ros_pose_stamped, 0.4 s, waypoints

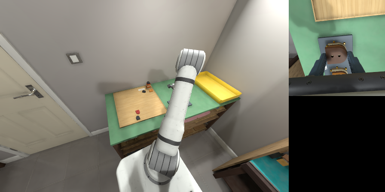R 455 -412 933, 0 0 -100, 100 -9 0, 48. Base. Head -25 45. Camera -2 115 1578, 64 -30 -71, -42 -91 0
pose: {position: {x: 0.4551, y: -0.4123, z: 0.9332}, orientation: {x: -0.739, y: -0.674, z: 0.000, w: 0.000}}
gripper: {position: 0.0485}
base: {forward: 0.0000, left: 0.0000, turn_left: 0.000}
head: {pan: -0.434, tilt: 0.785}

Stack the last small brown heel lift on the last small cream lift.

pose: {position: {x: 0.4527, y: -0.4184, z: 0.9313}, orientation: {x: -0.739, y: -0.674, z: 0.000, w: 0.000}}
gripper: {position: 0.0424}
base: {forward: 0.0001, left: 0.0000, turn_left: 0.000}
head: {pan: -0.435, tilt: 0.785}
